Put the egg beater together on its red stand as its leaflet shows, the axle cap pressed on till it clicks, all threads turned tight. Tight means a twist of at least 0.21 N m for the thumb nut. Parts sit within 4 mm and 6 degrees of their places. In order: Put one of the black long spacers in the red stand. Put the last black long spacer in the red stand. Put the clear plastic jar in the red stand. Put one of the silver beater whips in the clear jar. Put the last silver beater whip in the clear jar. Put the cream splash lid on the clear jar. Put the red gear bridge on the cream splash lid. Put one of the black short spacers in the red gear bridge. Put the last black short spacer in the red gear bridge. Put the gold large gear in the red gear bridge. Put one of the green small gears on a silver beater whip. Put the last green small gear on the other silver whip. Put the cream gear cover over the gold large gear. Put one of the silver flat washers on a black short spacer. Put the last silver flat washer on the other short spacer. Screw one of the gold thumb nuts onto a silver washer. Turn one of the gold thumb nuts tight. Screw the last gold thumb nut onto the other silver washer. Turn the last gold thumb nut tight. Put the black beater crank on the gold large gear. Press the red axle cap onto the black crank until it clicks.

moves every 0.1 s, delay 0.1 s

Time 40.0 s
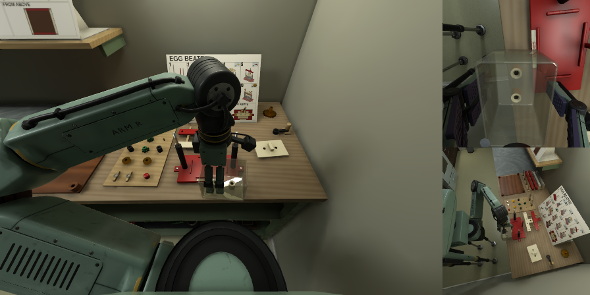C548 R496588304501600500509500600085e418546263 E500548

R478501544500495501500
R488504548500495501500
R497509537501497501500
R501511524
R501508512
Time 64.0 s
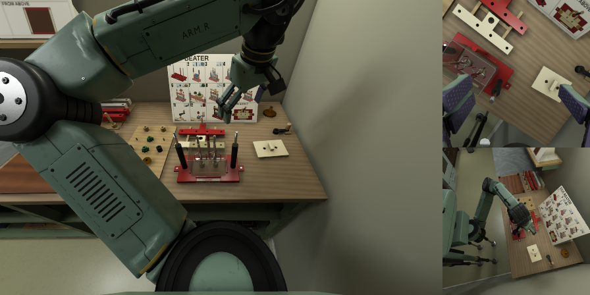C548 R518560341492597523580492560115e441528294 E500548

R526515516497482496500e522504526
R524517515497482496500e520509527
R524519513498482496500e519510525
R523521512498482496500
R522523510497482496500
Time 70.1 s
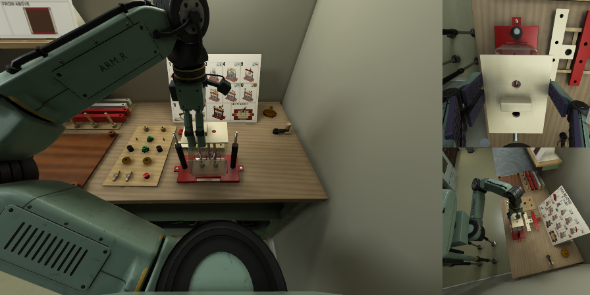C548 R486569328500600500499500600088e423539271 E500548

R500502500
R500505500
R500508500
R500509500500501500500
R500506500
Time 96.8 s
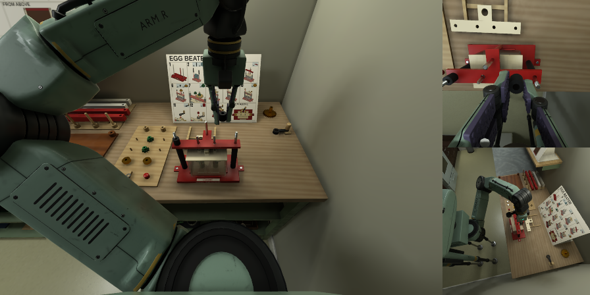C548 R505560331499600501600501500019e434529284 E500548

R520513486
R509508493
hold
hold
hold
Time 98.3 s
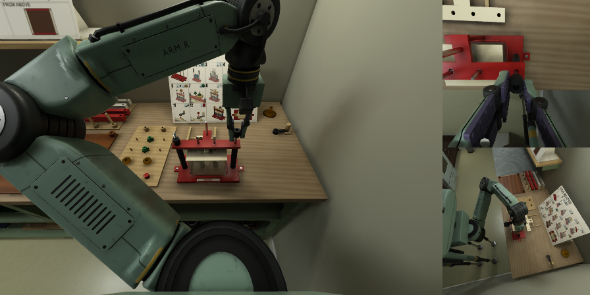C548 R513571326500600499600500500019e435532289 E500548

R500516500e498504500
R500507500e500500499
hold
hold
R500501500500500500517
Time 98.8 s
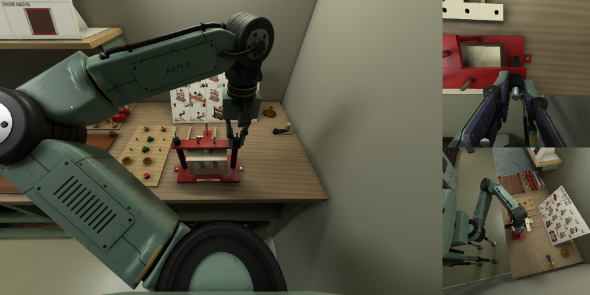C548 R513578326500600499600500500019e433535289 E500548

hold
R500500500
hold
hold
hold
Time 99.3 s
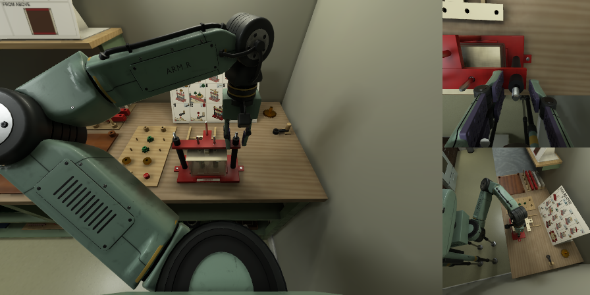C548 R513578326500600499600500500036e433535289 E500548

R500498500
R500490500
R500481500
R500475500
R500474502500500500504
R501477512
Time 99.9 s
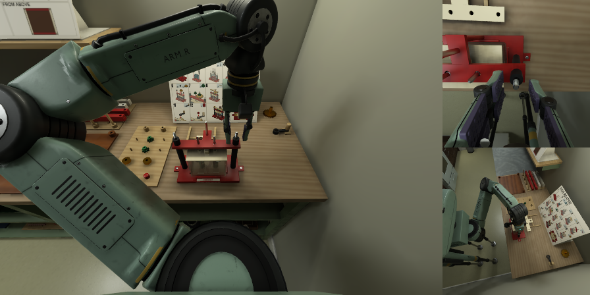C548 R513570326500600499600500500036e434533289 E500548

R503482525501500500500
R510490538503499501500e518503527
R519498545505499501500e523505533
R526506546506499500500
R531510544507499500500
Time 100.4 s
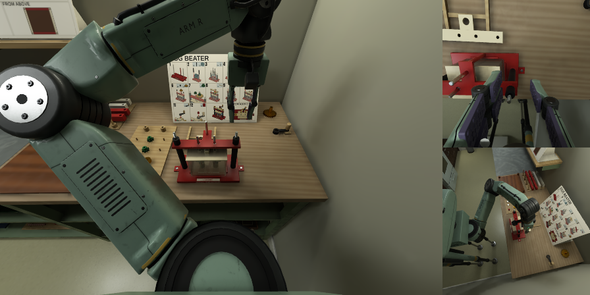C548 R518562341500600503600500501040e443531299 E500548

R534514542507499500500e529512535
R535517540507500500500e530515535
R536520540507500500500
R535520538507499500500
R534521539507499500500
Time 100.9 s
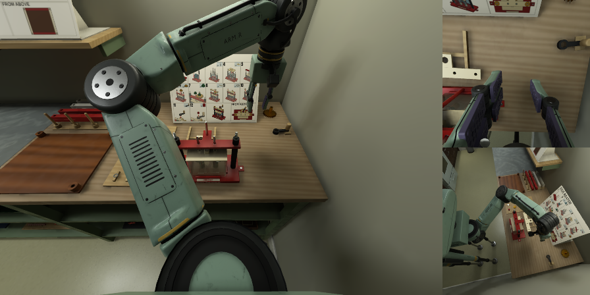C548 R535570363499599513600501502040e459536315 E500548

R533523540507499500500
R532523541507499500500e532509517
R531523542507499499500e532509516
R528523542507499499500e531512515
R526524543507500500500e531515514
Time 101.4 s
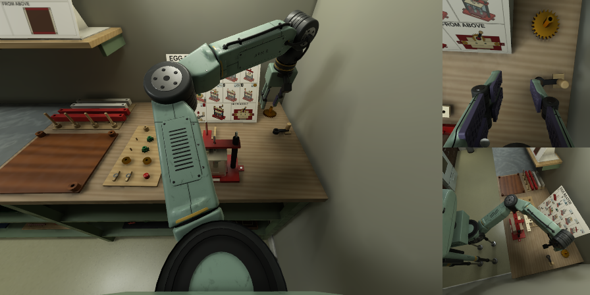C548 R553582385498597523600501504040e478541326 E500548

R525524545507500500500e533517513
R522522542506499500500e533516511
R513515527505499500500
hold
hold
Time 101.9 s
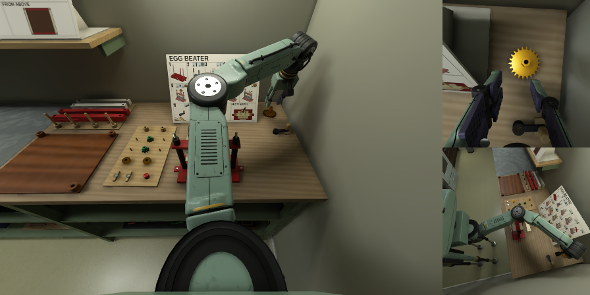C548 R564593405497595532600501505040e494548332 E500548

hold
hold
R501500500e501490496
Re503480493
Re504476491
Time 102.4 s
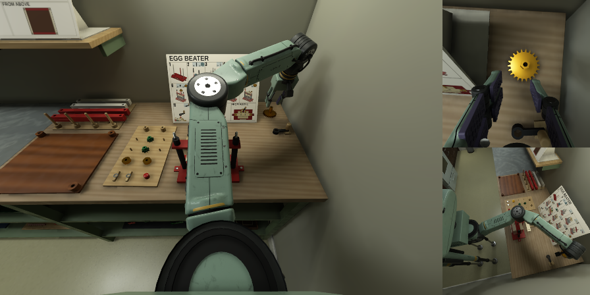C548 R565593405498594533600500505040e494547331 E500548

Re505477491
Re506479491
hold
hold
hold
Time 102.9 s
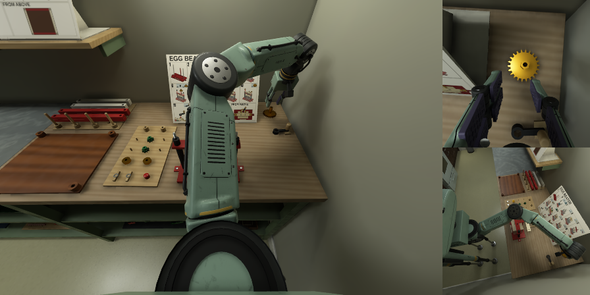C548 R565593405498594533600501505040e496537327 E500548

R504509513e508515507
R508515523501500500500e515528513
R507514518e512523510
R503506507
hold
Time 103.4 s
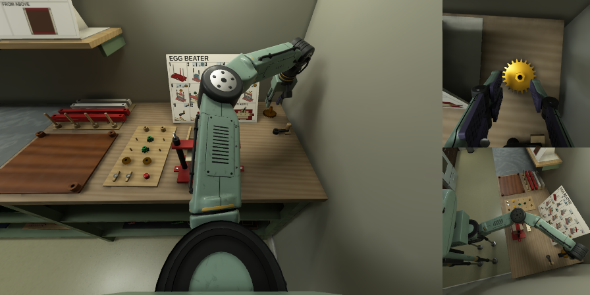C548 R567597411498594533600500505040e501544331 E500548

hold
R501504502500505500500e495506501
R501506503500510500500e492513504
R501509504500514499500
R501511504500515499500
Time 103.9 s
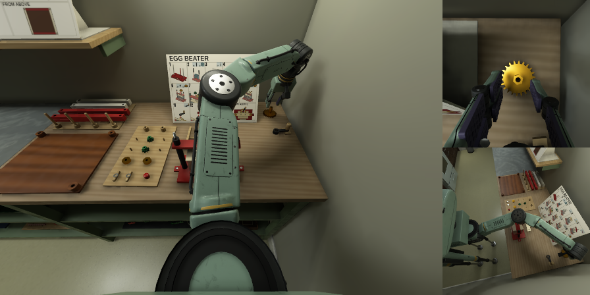C548 R567598412500594534600500498040e500547332 E500548

R501516503500512500500
R501518502500508500500
R501519501
R500515500
R500510499
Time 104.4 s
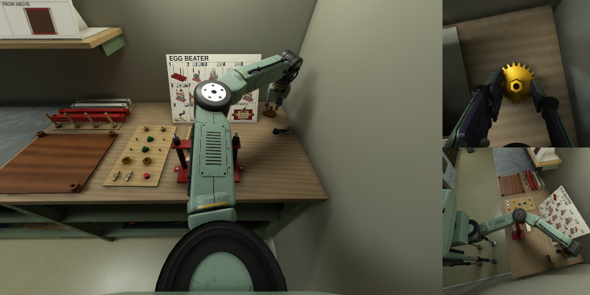C548 R568607414507594533598500480040e496553334 E500548

R500503500
hold
R500499500500500500460
hold
R500500500
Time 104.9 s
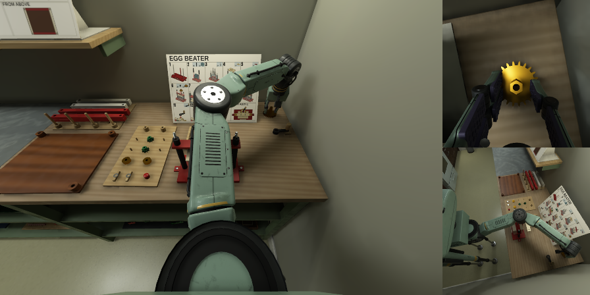C548 R568609414507594533598500480037e495554334 E500548

hold
hold
hold
hold
hold
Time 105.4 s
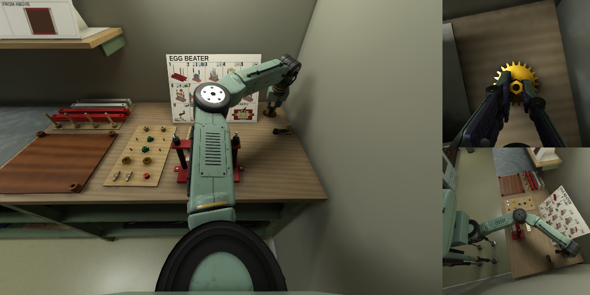C548 R568609414507594533598500480015e495554334 E500548

hold
hold
R500496500
R500491498
R497483488e490486495
